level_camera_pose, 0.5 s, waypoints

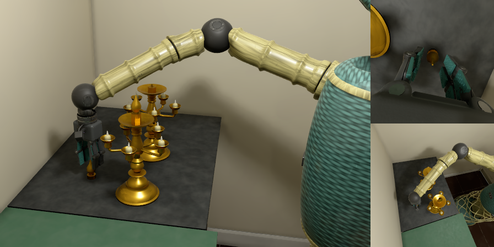R -301 701 1207, 1 100 0, -89 1 45, 48. Camera 772, 1 42 91, 100 -3 0
R425675552501600500411501545048

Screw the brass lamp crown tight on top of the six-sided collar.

R425687552501600500411501545048
